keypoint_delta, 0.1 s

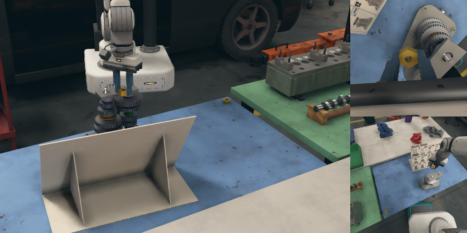R -149 655 1360, 0 100 -1, -92 0 40, 29. Base. Camera 902, 1 48 88, 100 -2 0

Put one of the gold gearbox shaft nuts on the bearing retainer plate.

R490473544486501509515500495
